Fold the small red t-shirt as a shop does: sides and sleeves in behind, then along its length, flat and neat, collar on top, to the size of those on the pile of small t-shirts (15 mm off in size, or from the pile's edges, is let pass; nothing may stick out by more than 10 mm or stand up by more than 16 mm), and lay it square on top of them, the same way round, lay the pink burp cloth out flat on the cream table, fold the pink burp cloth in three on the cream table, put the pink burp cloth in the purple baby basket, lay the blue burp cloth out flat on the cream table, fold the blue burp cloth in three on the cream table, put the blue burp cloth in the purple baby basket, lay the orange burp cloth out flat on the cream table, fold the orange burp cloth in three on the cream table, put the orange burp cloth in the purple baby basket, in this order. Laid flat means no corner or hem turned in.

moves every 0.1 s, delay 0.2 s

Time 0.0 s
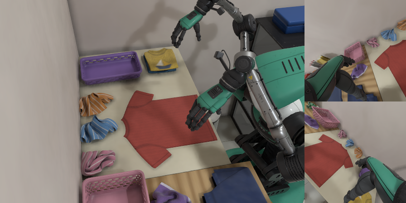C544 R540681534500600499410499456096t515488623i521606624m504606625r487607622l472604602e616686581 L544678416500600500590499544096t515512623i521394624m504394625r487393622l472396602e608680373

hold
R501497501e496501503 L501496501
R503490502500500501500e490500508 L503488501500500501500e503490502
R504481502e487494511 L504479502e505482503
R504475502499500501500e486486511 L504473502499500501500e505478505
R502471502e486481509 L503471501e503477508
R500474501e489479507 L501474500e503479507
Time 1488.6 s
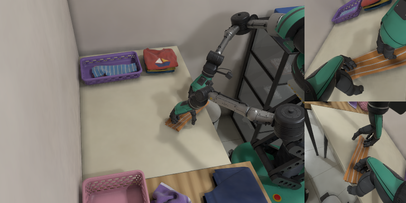C544 R563746507516598513424520438055t515512625i521582625m504582625r487582621l472584609e615689591 L539747476514599492587484453061t515492624i521415625m504415625r488414621l473413610e614677411

R507500500501506499500 L501501507500505500500
R507500500500506499500i501500501 L501501507500505500500
R507500500500506500500 L501500507500505500500m500499500
hold
Ri500499500
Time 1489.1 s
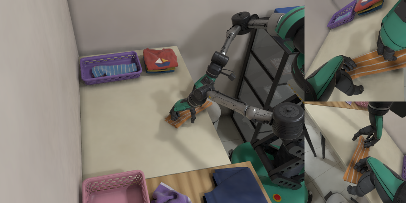C544 R567746507517598511418521447055t515512625i521582625m504582625r487582621l472584609e616689592 L539747479513599491582485444062t515492624i521415625m504415625r488414621l473413610e613678413

R500501501 L500501500
hold
hold
R501497503498498503500
R501495505496496507500t500501500r500499500l500499500
R500497507494494510500m500499500r500500501l500499500
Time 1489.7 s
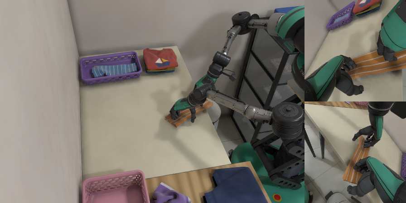C544 R568746507517598511417520448055t515512625i521582625m504582625r487582621l472584609e617689593 L539747480512599491581485443062t515492624i521415625m504414625r488414621l473413610e613679414

R500503508492494512500t500502500i500499500m500498500r500499500l500499500
R500509506490496515500t500504500i500498500m500499500r500495500l500495500
R501512503490498515500t500501500i500499500r500499500l500501500
R501510502491499513500t500499500r500501500l500502500
R501506501492500511500i500501500r500503500
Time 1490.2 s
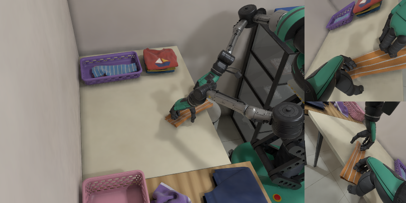C544 R568748510495600497420494440051t515514625i521580625m504581625r487579622l472581609e626684601 L539747480512599491581485443062t515492624i521415625m504414625r488414621l473413610e613679414

R501505502493500510500t500498500m500501500 Li500498500
R501505502493500510500i500502500r500502500l500501500 L500499500
R501504501492500511500m500502500r500501500 L500493500m500500501e498493499
R501505501492500512500t500499500r500501500 L500486500
R501505501492500513500 L500482499i500501500m500501500
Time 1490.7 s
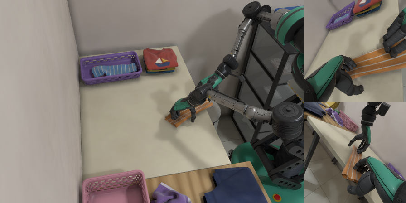C544 R568750510476595482424470443054t515512625i521581625m504581625r487582622l472584609e633682605 L539747480513599491581484443063t515492624i521414625m504414625r488414621l473413610e613679414

R500504500491500513500t500503500i500497500m500498501r500497500l500498500 L500481499
R499503498490500514500i500498500m500499500r500494500l500494500 L501483498500499500500
R497502498489500515500t500509499i500495500m500498500 L501485497501498501500
R497501498490500514500t500503500i500496500m500496500l500498500e507515497 L501485496501497501500
R498500498492500512500t500503500i500498500m500498500r500497500l500497500 L502484494501497501500
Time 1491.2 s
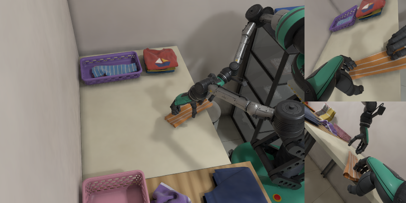C544 R567752509455583467433444450051t515515625i521580625m504581625r487578622l472580609e638686606 L539738479512599491581485444062t515492624i521414625m504415626r488414621l473413610e613674412

R498499498493500511500t501509498i500494499m500496499r500496500l500496500 L503483492501496502500
R499500498493499509500t500504500i500495500m500496500r500495500 L504483489501495502500i500501500l500499499
R498496498t500503500i500495500m500495500r500495500l500496500 L505483486501495502500
R498493498500500500500t499501501i500496500m500494500r500495500l500495500 L505484484501495502500l499500500
R498491499502501497500i500495500m500495500r500495500 L506485482501495502500e509489479
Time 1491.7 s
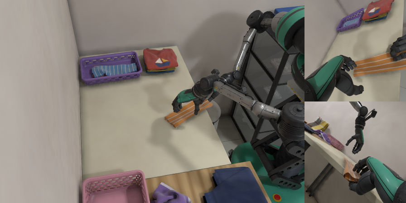C544 R565752508441568456446427459036t516523624i521573625m504576625r487572622l472575609e641693604 L541730475509599494586489450062t515492624i521415625m504415626r488414621l473413609e614670405

R500492500503500496500t500503500i500495500m500493500r500495500l500495500 L507486479501495502500l500501500e510489478
R501492500503500496500t500504500i500496500m500496500r500496500l500495500 L508486477501496502500
R500493500503500496500t500507500i500495500m500494500r500495500l500495500 L508487476501496502500t500499500
R501494500t500504500i500495500r500495500l501494500 L508489475501496502500
R501495501501500499500t500504500i500495500m500493500r500495500l501494500 L508491475501496501500
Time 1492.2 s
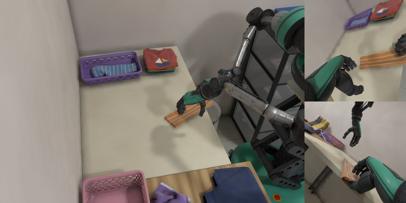C544 R565748508445573459442431457025t515527624i521566625m504567625r487565622l472568609e641690605 L544722465505600496590494457061t515492624i521415625m504415626r488414621l473413609e620665394

R502496501t500498500i500495500r500495500l500494500 L508493475501496501500
Ri500495500m500495500r500494500l500494500 L508494475501496501500
R501499500501500499500i500495500m500495500r500494500l500494500 L508495475501496501500e516496482
R500499500501500498500i500495500m500495500r500494500l500494500 L508496476501497501500m500501500r500501500e516496483
Ri500495500m500495500r500494500l500494500 L508497477501497501500e516498484
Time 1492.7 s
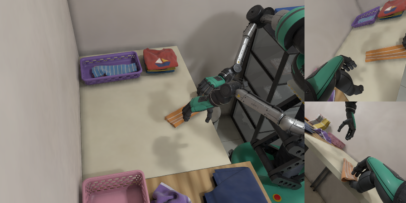C544 R566746508446574460440433456015t515528624i521558625m504559625r487556622l472558610e640687606 L548718451502600499593498464061t515491624i521415625m504415626r488414621l473413609e628664382

Ri500495500m500495500r500494500l500494500 L508498478501497501500
Ri500494500m500495500r500495500 L504498486
R501500500i500494499m500495500
Rm500495500 L500500500
Rt500510498i499496498m500499499
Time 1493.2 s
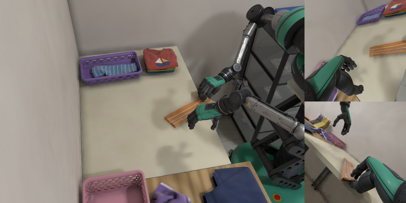C544 R566746508448575461439434455008t515527624i521551626m504551625r487548622l472550610e640687606 L552717442500600501595500469060t515491624i521415625m504416626r488415622l473413609e636663374

Rt501520495i499492497m500497498
R500500500501500500500t502526492i498489495m500495497
hold
Rt502524492m501493497
Rt502525491m501492496
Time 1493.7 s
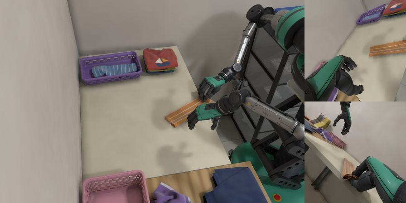C544 R566746509448576461439435455001t516532624i523546624m503550626r487547622l472549610e640687606 L552717442500600500595500469060t515491624i521415625m504416626r488415621l473413609e636663374

hold
R500498500m501491496
R498491498
R496484497500500499500t501525491
R494481496
R494480495
R492479495501500499500
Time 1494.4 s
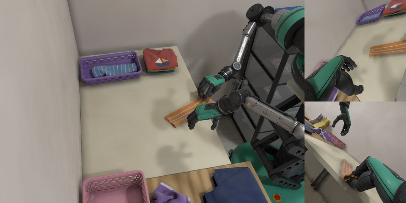C544 R565743508448576461439435454000t516532624i524546624m503549626r487547622l472549610e639685606 L552717442500600500595500469060t515491624i521415625m504416626r488415622l473413609e636663375

R492478494502500498500
R491478493502500497500
R490478492502500497500
R488477492503501496500
R487476491503501496500
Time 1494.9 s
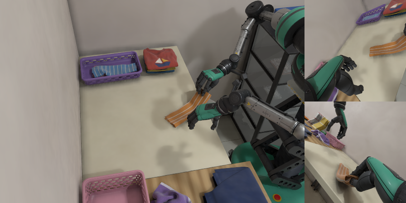C544 R561732505450578463437438453000t516532624i524546624m503549626r487547622l472549610e637682607 L552717442500600500595500469060t515491624i521415625m504416626r488415621l473413609e636663375

R487475490503500496500
R486475489503500496500
R485474488502500496500
R484474488502500496500t501525491m501492496
R483474488502501496500
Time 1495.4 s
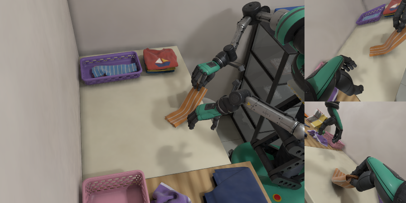C544 R554720500455583468433445450000t516533624i524546624m503549626r487547622l472549610e630682604 L552717442500600500595500469060t515491624i521415625m504416626r488415622l473413609e636663375

R483475487501501497500e477501485
R483474486501501497500
R482474486502501497500
R482475487502501497500
R482475487501502498500t501526491
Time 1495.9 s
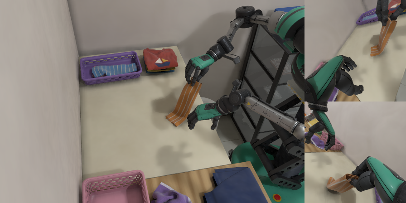C544 R545706493460587471430451449000t516533625i524546624m503548626r487547622l472549610e619683597 L552717442500600500595500469060t515491624i521415625m504416626r488415622l473413609e636663375

R482475487500503499500
R483476486500503499500
R485477488501503499500
R487477490501504499500
R491477493500505500500
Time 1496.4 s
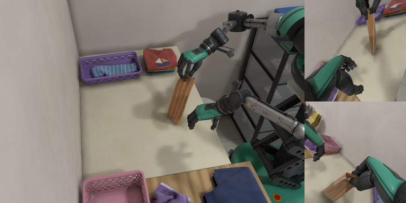C544 R536693486463589475426455450000t516533625i524547624m503548626r487547622l472549610e607684586 L552717442500600500595500469060t515491624i521415625m504416626r488415622l473413609e636663375

R494477495500505501500
R496477497499506501500
R497477498499507501500
R498477498500507502500
R499477498500506502500e492489491
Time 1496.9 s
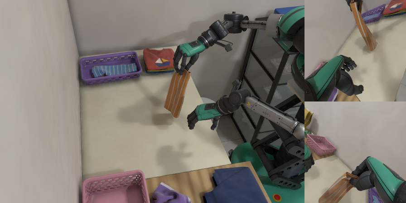C544 R531681482461589478422455457000t516533625i524547624m503548626r487547622l472549610e600681578 L552717442500600500595500469060t515491624i521415625m504416626r488415622l473413609e636663375

R500478498499506501500
R500479499499505501500
R500487499500503501500
hold
hold
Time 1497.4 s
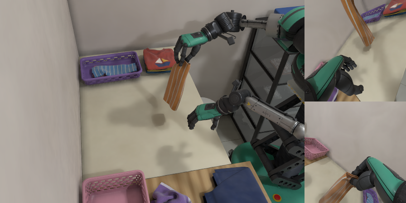C544 R530670481457588482418453466000t516534625i524547624m503548626r487547622l472549610e596676572 L552717442500600500595500469060t515491624i521415625m504416626r488415621l473413609e636663375

hold
hold
hold
hold
hold
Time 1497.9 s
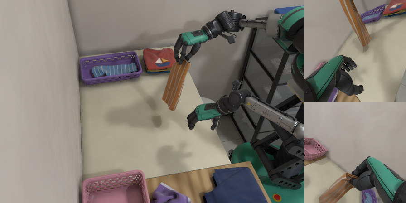C544 R530669481456588483418453467000t516534625i524547624m503548626r487547622l472549610e595676572 L552717442500600500595500469060t515491624i521415625m504416626r488415622l473413609e636663375

hold
hold
hold
hold
hold
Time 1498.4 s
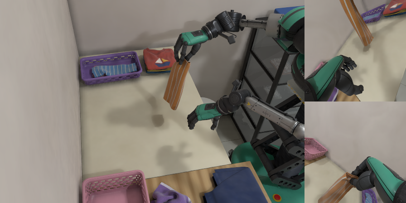C544 R530669481456588483418453467000t516534625i524547624m503548626r487547622l472549610e595676572 L552717442500600500595500469060t515491624i521415625m504416626r488415622l473413609e636663375

hold
hold
hold
hold
hold
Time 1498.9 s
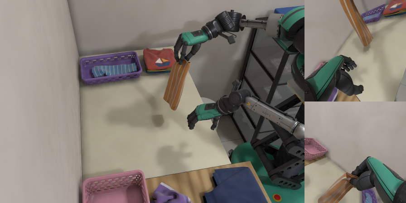C544 R530669481456588483418453467000t516534625i524547624m503548626r487547622l472549610e595676572 L552717442500600500595500469060t515491624i521415625m504416626r488415622l473413609e636663375

hold
hold
hold
hold
B502500500
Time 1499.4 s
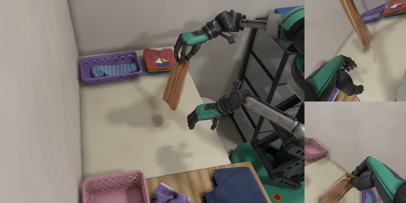C544 R530669481456588483418453467000t516534625i524547624m503548626r487547622l472549610e595676572 L552717442500600500595500469060t515491624i521415625m504416626r488415622l473413609e636663375

B506500500
B512500500
R498501500500500499500 B518500500
B523501500
B528501500
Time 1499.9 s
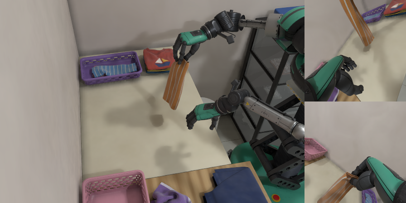C544 R528668481456588483418452467000t516534625i524547624m503548626r487547622l472549610e593676571 L550716441500600500595500469060t515491624i521415625m504416626r488415622l473413609e633663374

B532500501
B534500501
B536501500
B537501500
B537501501
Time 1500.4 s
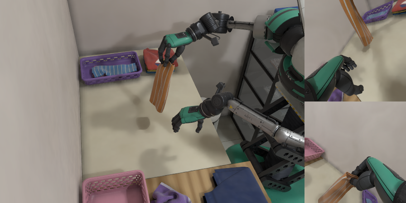C544 R513669477457588483418453467000t516534625i524547624m503548626r487547622l472549610e578676568 L535717438500600500595500469060t515491624i521415625m504416626r488415622l473413609e619663371

B535500501
B532500500
B529500500
B525501500
B519501500
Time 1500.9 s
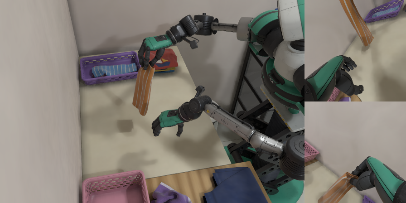C544 R494669473457589483418453467000t516534625i524547624m503548626r487547622l472549610e560676564 L516717433500600500595500469060t515491624i521415625m504416626r488415622l473413609e601663366

B513500500
B508500500
hold
hold
hold
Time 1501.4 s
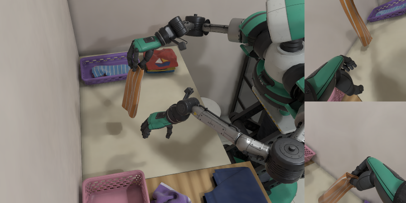C544 R485669471457589483418453467000t516534625i524547624m503548626r487547622l472549610e551676561 L507717431500600500595500469060t515491624i521415625m504416626r488415622l473413609e592663364

hold
hold
hold
hold
hold
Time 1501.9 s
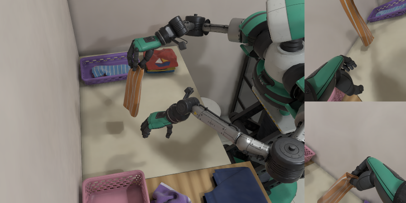C544 R485669471457588483418453467000t516534625i524547624m503548626r487547622l472549610e551676561 L507717431500600500595500469060t515491624i521415625m504416626r488415622l473413609e592663364

hold
hold
hold
hold
hold
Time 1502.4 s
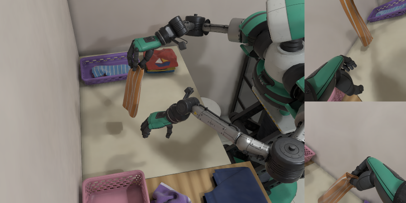C544 R485669471457588483418453467000t516534625i524547624m503548626r487547622l472549610e551676561 L507717431500600500595500469060t515491624i521415625m504416626r488415622l473413609e592663364

hold
hold
hold
hold
hold
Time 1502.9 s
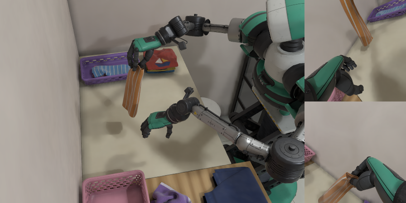C544 R485669471457588483418453467000t516534625i524547624m503548626r487547622l472549610e551676561 L507717431500600500595500469060t515491624i521415625m504416626r488415622l473413609e592663364

hold
hold
hold
hold
hold
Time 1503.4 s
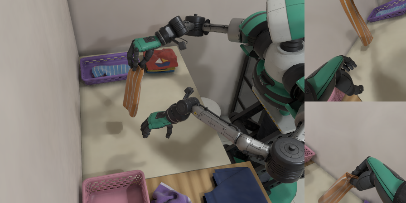C544 R485669471457588483418453467000t516534625i524547624m503548626r487547622l472549610e551676561 L507717431500600500595500469060t515491624i521415625m504416626r488415622l473413609e592663364

R500499501
R499498507500501500500
R497498514
R496498518500501501500
R495497519500502501500
R495497518500502501500
R495497517500502501500
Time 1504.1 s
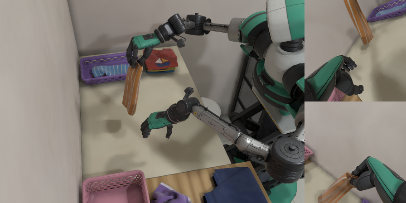C544 R484668476456588483418453468000t516534625i524547624m503548626r487547622l472549610e552676564 L507717431500600500595500469060t515491624i521415625m504416626r488415622l473413609e592663364

R495497518500502501500
R495498519
R494498520499502501500
R494497520499502501500
R493497521500502501500
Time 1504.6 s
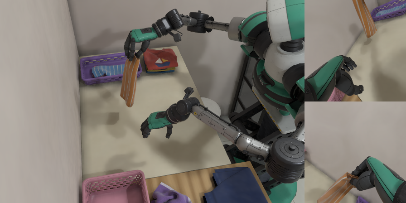C544 R481667485454588485418452471000t516534625i524547624m503548626r487547622l472549610e556676570 L507717431500600500595500469060t515491624i521415625m504416626r488415622l473413609e592663364

R493498521500502501500
R492498522500503501500e509495512
R492498523500503501500
R491497523500502501500
R491498523500502501500
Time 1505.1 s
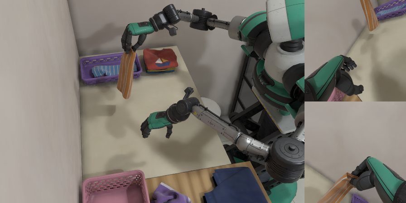C544 R476666496452587486417450475000t516534625i524547624m503548626r487547622l472549610e560675576 L507717431500600500595500469060t515491624i521415625m504416626r488415622l473413609e592663364

R490498524500503501500
R490499524499503501500
R490498525499503501500
R490498525500503501500
R489499526500503501500
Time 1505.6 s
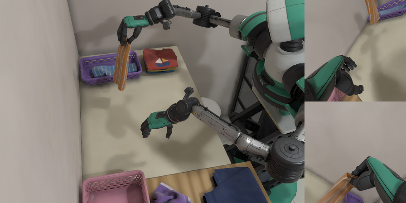C544 R471665509450586487417449479000t516534625i524547624m503548626r487547622l472549610e564674581 L507717431500600500595500469060t515491624i521415625m504416626r488415622l473413609e592663364

R489500525500502501500
R488500526500502502500
R488499527500503502500
R487500528500503502500
R486500529500502503500
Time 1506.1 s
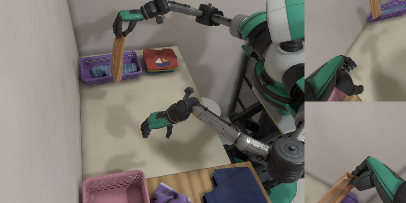C544 R464665522448585489417447483000t516534625i524547624m503548626r487547622l472549610e568673584 L507717431500600500595500469060t515491624i521415625m504416626r488415622l473413609e592663364

R485500529499502503500
R485500528499502502500
R485501528500502502500e502497502
R485501527500502502500e501497501
R485500526500503503500e500499500
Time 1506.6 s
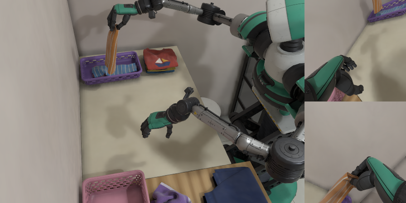C544 R456665537444583491419444487000t516534625i524547624m503548626r487547622l472549610e570673586 L507717431500600500595500469060t515491624i521415625m504416626r488415622l473413609e592663364

R485501524
R485502522500502502500t502525490
R485501520500502502500
R485501517499502502500
R486502516499502502500
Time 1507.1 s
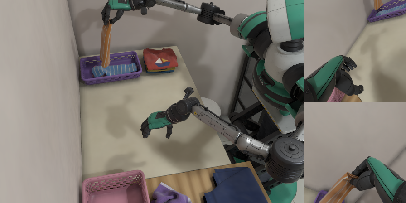C544 R447666551441581493420441490000t516534625i524547624m503548626r487547622l472549610e569673585 L507717431500600500595500469060t515491624i521415625m504416626r488415622l473413609e592663364

R486502514500502503500
R487502511500502503500
R487503508500502502500
R486505506500502503500
R485509505500501504500
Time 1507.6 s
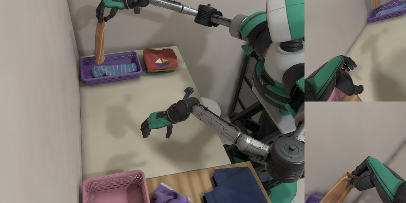C544 R439667559438578494422438493000t516534625i524547624m503548626r487547622l472549610e566673582 L507717431500600500595500469060t515491624i521415625m504416626r488415622l473413609e592663364

R485513505500501504500
R486516504500501503500
R489516501500501503500
R493516500500501503500
R496516499
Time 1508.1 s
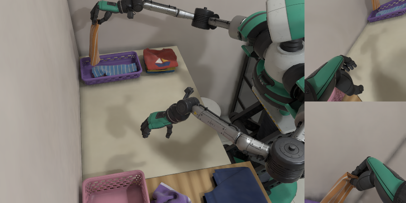C544 R431672561434575495425434495000t516534625i524547624m503548626r487547622l472549610e562676578 L507717431500600500595500469060t515491624i521415625m504416626r488415622l473413609e592663364

R497517500500500502500
R498516501
R499511500
hold
hold
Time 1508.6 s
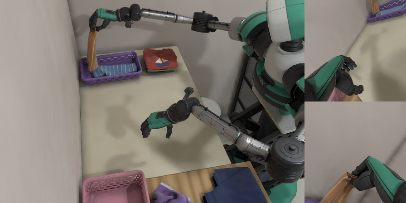C544 R428681561431572495428431495000t516534625i524547624m503548626r487547622l472549610e562680576 L507717431500600500595500469060t515491624i521415625m504416626r488415622l473413609e592663364

R501499500
hold
hold
hold
hold
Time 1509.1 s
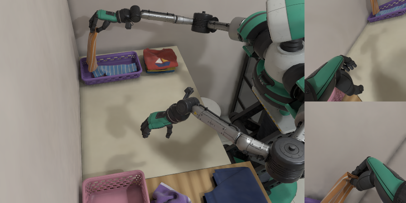C544 R428682561431572495428431495000t516534625i524547624m503548626r487547622l472549610e562680576 L507717431500600500595500469060t515491624i521415625m504416626r488415622l473413609e592663364

hold
hold
hold
hold
hold
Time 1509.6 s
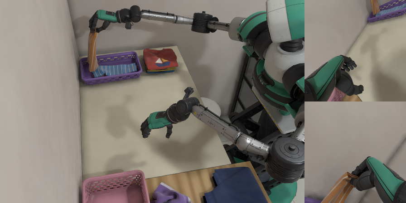C544 R428682561431572495428431495000t516534625i524547624m503548626r487547622l472549610e562680576 L507717431500600500595500469060t515491624i521415625m504416626r488415622l473413609e592663364

hold
hold
hold
hold
hold
